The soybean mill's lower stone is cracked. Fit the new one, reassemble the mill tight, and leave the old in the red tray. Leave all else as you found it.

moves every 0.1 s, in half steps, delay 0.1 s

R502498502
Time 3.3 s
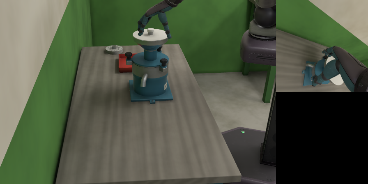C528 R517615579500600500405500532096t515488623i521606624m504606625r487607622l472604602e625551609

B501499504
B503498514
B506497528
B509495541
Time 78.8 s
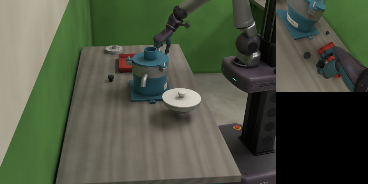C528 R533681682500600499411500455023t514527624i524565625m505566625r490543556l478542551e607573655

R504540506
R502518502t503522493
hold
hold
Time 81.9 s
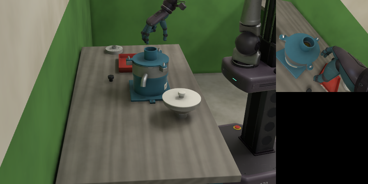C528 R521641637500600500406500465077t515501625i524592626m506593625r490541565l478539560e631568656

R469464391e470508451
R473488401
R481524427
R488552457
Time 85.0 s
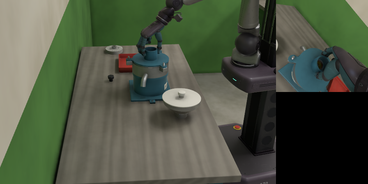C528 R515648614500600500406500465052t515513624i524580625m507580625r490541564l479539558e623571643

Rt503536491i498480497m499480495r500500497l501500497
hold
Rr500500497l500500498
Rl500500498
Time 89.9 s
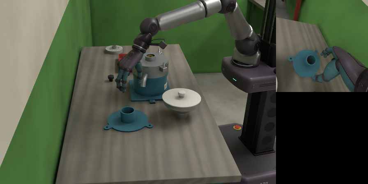C528 R495659562500600500426500433075t514502625i524592626m506592626r490540564l478539558e593591619

R547440618500528500500
R550450622500528498500
R552460624502528498500
R552468626502526500500
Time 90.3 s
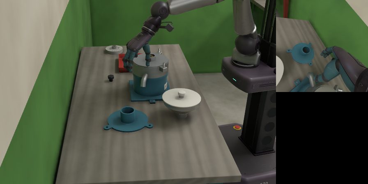C528 R502648581500600499416499446075t514502625i524592626m506592626r490540566l478539559e607580627

R552480626502524500500
R552492624500522500500
R545512606500518498500
R536530582500514498500
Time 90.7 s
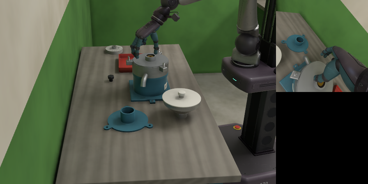C528 R511644603499600500409499460075t514502625i524592626m506592626r490540566l478539559e619573638

R520546549
R509550526502504500500
R504536508
R502518502
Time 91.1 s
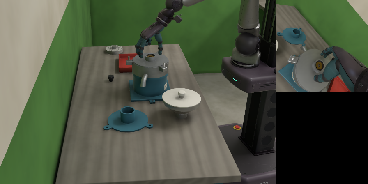C528 R515650614500600500406500465075t514502625i524592626m506592626r490540566l478539559e622571643

hold
R502500502
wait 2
Rt501504500i500497500m500495500
hold
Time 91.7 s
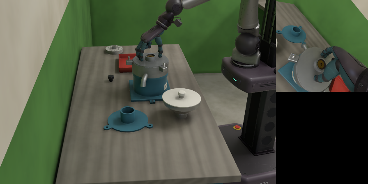C528 R515653614500600500406500465075t514502625i524592626m506592626r490540566l478539559e621571642

Rt500504500i500497500m500495500
Rt500504500i500497500m500495500
Rt500504500i500497500m500495500
Rt500504500i500496500m500495500
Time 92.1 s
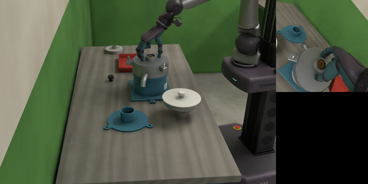C528 R515653614500600500406500465065t515506625i523588626m506585626r490540566l478539559e621571642

Rt500504500i500496500m500495500
Rt500504500i500496500m500494500
Rt500504500i500496500m500494500
Rt500504500i500496500m500494500
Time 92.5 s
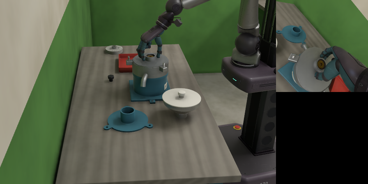C528 R515653614500600500406500465055t515511625i523583626m506579626r490540566l478539559e621571642

Rt500504500i500495500m500494500
Rt500504500i500495500m500499499
Rt500504500i500495500
Rt500499500i500494500
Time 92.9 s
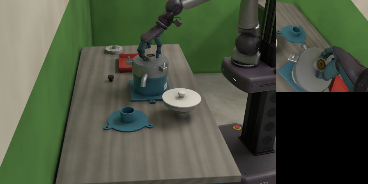C528 R515653614500600500406500465045t515516625i523577626m506575626r490540566l478539559e621571642

Rt500499500i500497500
Rt501515497i499493498m500492498r500500499l501500499
Rt502530493i499486497m500486496r500500497l501500497
Rt504540486i498480494m499481493
Rt503538487r500500497l501500497
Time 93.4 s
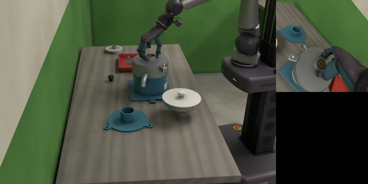C528 R515653614500600501406500466040t515519624i524574625m506574625r490540564l479539558e621571642

Rt503539486i498478494m500480493r500500497
Rl500500498
Rr500500497l500500498
hold
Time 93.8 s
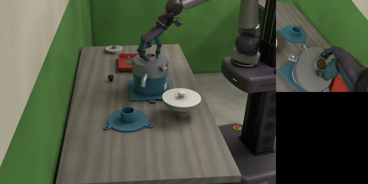C528 R515653614500600500406500466039t515519624i525573625m506574625r490540560l479539555e621571642

Rr500501497l500501498
R502494502
R502478502
R500460502r499501499l500501499
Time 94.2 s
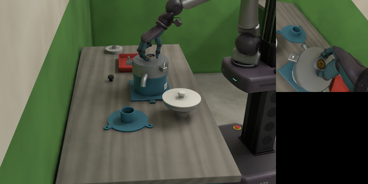C528 R515653614500600501406501466039t515519624i525573625m506574625r490541557l479540552e621571642

R500442502e514496505
R500434502e514496505
R502430500t505539486i496479494r500502499l500501499e514496505
R502432500
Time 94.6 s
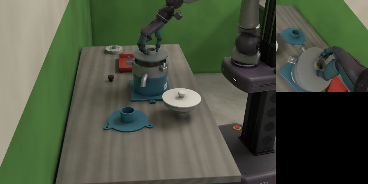C528 R515644614500600501406500466039t514519624i525573625m507574625r490541557l478541552e623570643

R505438486500498500500
R508446466500496500500
R517460429498492500500
R523476399498488500500
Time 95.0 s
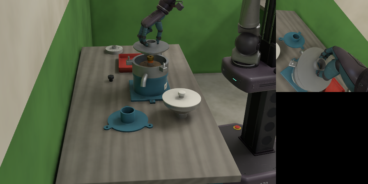C528 R516634610500600500407500464040t515519624i524573625m506574625r490543556l478542551e625570644

R528492377500486500500
R528502369500484500500
R530512366500482500500
R530516366498480500500
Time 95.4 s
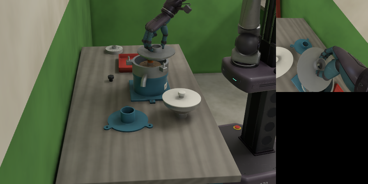C528 R520634589500600501410500456040t515519624i524573625m506574625r490543556l478542551e625571640

R530522368498480500500
R530528368498478500500e485524439
R530534370500478500500e483528435
R530538370500478502500
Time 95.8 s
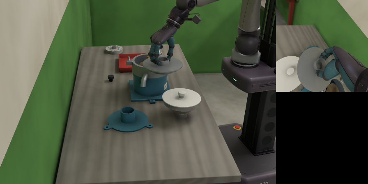C528 R526639566500600500416501445040t515519624i524573625m506574625r490543556l478542551e622574631

R528542375500478502500
R528548377498478500500
R527554381498478500500
R527560383498480500500
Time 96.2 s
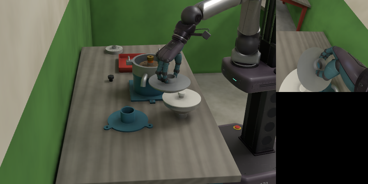C528 R531647544500600501424501435039t515519624i524573625m506574625r490543556l478542551e619580620

R525568387498480500500
R525578393498480500500
R522590405498482500500
R520598417498484500500
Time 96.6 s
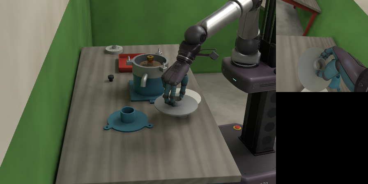C528 R536660524500600500433500426039t515519624i524573625m506574625r490543556l478542551e614588609

R515606435498486500500
R512606455500486500500e476556455
R507590478
R504566492
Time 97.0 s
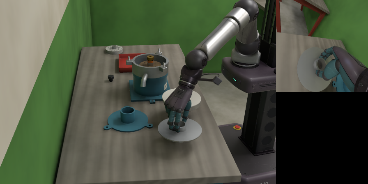C528 R538679513500600501440501420039t515519624i524573625m506574625r490543556l478542551e609598600

R502534498498498502500
R502514502t506539486
hold
R502496504
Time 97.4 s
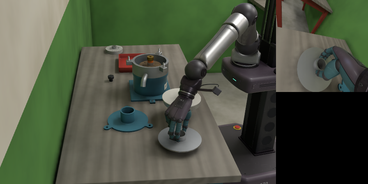C528 R539686512500600500441500419039t516519624i524573625m506574625r490543556l478542551e608602597

hold
hold
R500498502t502521495i499489498m500490497
Rt499500500i500499500m500500501
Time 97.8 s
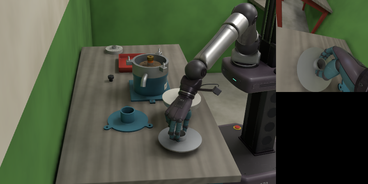C528 R539686512500600500441500419040t517519624i524574625m506574625r490543556l478542551e608602597

R502496502t500498500i500502500m500502500
R502492502t500497500i500504500m500504500
R502474504500502500500t500490499i500510499m500510499r500499502l500499501
R500452508500504500500t499488500i499512500m500513500r500500504l501498505
R495428530500514500500t499493500i499507500m500507500r500499503l500499503
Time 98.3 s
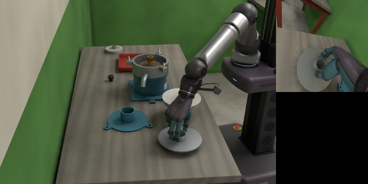C528 R539685512500600500441500420051t516513624i524579625m506579625r490543556l478542551e608601597

R491416556500524500500t499499500r500498506l501498505
R484412587500534500500r500498505
R479418605500540500500r500499505l501499504
R477426617500546500500r500500502
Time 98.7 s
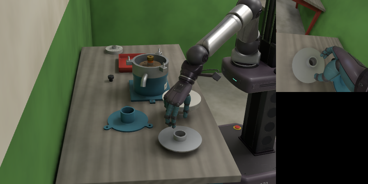C528 R537672519500600500431500427065t515507624i523586625m506587625r490540563l479539557e614594602

R478434621500550500500r500500502
R476438625500554500500r500500501
R476442627500556500500
R474446629502556500500e545480516
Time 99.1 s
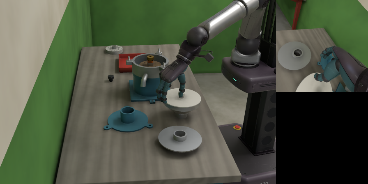C528 R532660540500600499413500450064t515507624i523586625m506586625r490540566l479539559e622586609

R474450631502558500500e541486512
R474454631502558500500e534490508
R474458633500558500500e526492507
R474462633500558500500e518496505
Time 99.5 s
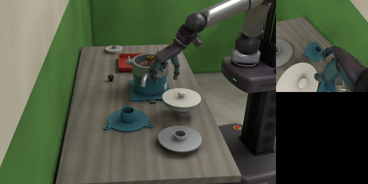C528 R527651562500600500402500482064t515507624i523586625m506586625r490540566l479539559e629582613

R474464635502558500500
R474468635502556500500
R474474637502552500500
R474482637500548500500
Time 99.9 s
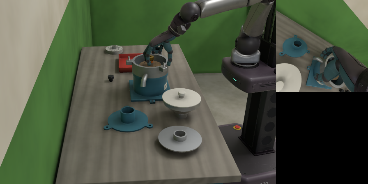C528 R522645585500600500401500517064t515507624i523586625m506586625r490540566l479539559e632581614

R474494635500544500500
R477514617500536500500
R482532593502528500500
R491548556502518500500
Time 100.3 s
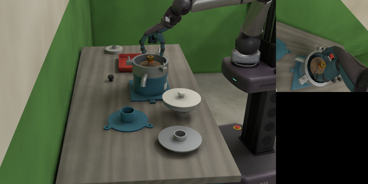C528 R516644607500600499409500542064t515507624i523586625m506586625r490540566l479539559e629581615

R497550528
R500538510500504500500
hold
hold
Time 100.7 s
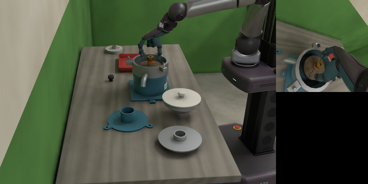C528 R515652614500600500413500549064t515507624i523586625m506586625r490540566l479539559e627583612

hold
hold
R487500521t500506500i500495500m500495500
R472500539
R468500548t500505500i500495500m500495500
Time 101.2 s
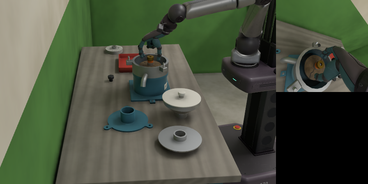C528 R514653615500600500413500550062t515508624i523585625m506585625r490540566l479539559e626583612

R474498539t500501500i500499500m500499500
R477496527t500514499i500496500m500496499r500500499l500500499
R475498515t502531497i499489499m500490498r500500497l500500498
R472498501t506544491i499483497m499484496l501500497
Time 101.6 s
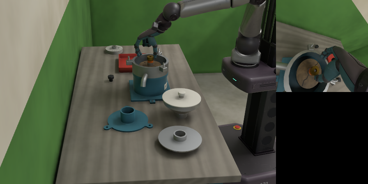C528 R510653621501600500413500550060t512505624i523580625m506580625r490540566l479539559e621583614

R471498487t508540489i499482496m499483495r500500497
R481498479t501483503i501508501m500507502r500500502l500500502
R491498476r500500502l500500502
R503496476r500500502
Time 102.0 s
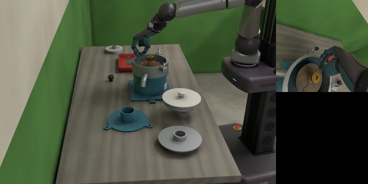C528 R505653620500600500413500550008t516543618i523565623m506566622r490540563l479539557e617585612

R513498477r500500501l500500501e511506483
R523500481t500488501r500500501
R532500489t498485501i500501500l500500501
R534502502t496482501
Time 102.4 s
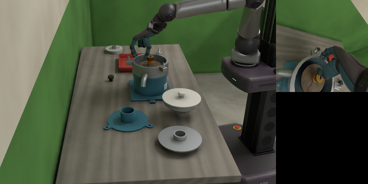C528 R505653616500600500413500550036t518527623i524577625m506578625r490540566l479539559e618586610

R533502517t492481501
R525502527t490485500
R516500533t489494499
R501498532t493501500
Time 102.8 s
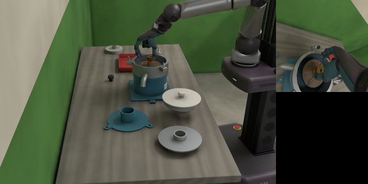C528 R510653616500600500413500550057t517506624i524578625m506578625r490540566l479539560e622584611

R491498528t498505500
R483498521t502508501
R476498511t504509500
R474498499t505511500
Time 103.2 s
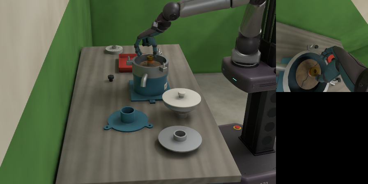C528 R509653621500600500413500550057t510506624i524578625m506578625r490540566l479539560e621583613

R473498489t507513500
R481498477t511512501
R489498468t513508501
R500500466t512501501
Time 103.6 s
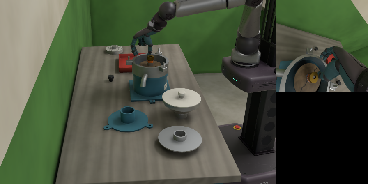C528 R505652621500600500413500549043t508520623i524578625m506578625r490540566l479539560e618585612

R513500471t509495501
R523500481t505492501
R530500491t502490501
R530500501t498488501
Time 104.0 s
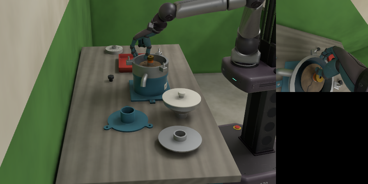C528 R505652616500600500413500550038t522525624i524578625m506578625r490540566l479539560e619585610

R531500513t495487501
R523500523t493488501
R515500531
R504500534t491498500
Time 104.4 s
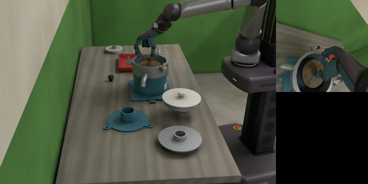C528 R510652616500600500413500550052t525511625i524578625m506578625r490540566l479539560e622584612

R493500532t490504500
R481498525t489509500
R475498515t491514499
R472498501t497516499
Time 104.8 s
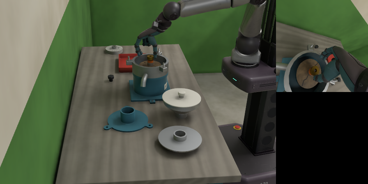C528 R510652621500600500413500550061t513502624i524578625m506578625r490540566l479539560e622583613

R475498489t503515500
R481498479t507511500
R489498472t509507501
R501498470t510502501
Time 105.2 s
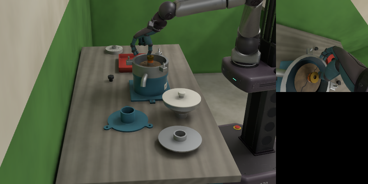C528 R505652621500600500413500550043t506520623i524578625m506578625r490540566l479539560e618584612

R513500471t510497501
R523500479t508492501
R529502487t505488502
R532502499t501484502
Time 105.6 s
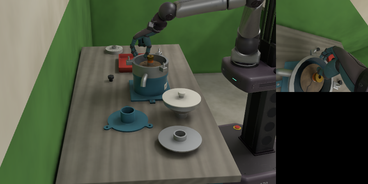C528 R505652616500600500413500550034t518529622i524578625m506578625r490540566l479539560e618585611

R531502511t497482502
R523502515t493482502
R515502513t492486501
Rt491494500
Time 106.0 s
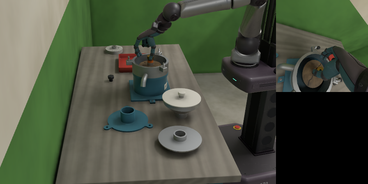C528 R510652616500600500413500550051t525512624i524578625m506578625r490540566l479539560e622584612

Rt490500499
Rt492504499
Rt494506500
Rt497508500
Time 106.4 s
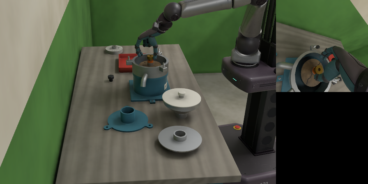C528 R510652617500600500413500550057t513506624i524578625m506578625r490540566l479539560e623583612

Rt499509500
Rt500510500
Rt501511500
Rt502512500
Rt503513500
R498498506t503514499
R501498514t504515499
R501498522t504515499
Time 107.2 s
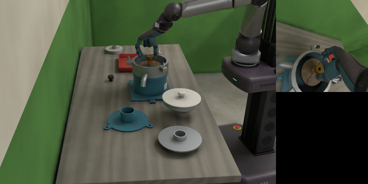C528 R511652616500600500413500550053t512510624i524578625m506578625r490540566l479539560e623583612

R495498530t504516499
R487498531t502518498
R477498527t502519498
R471498515t505519498
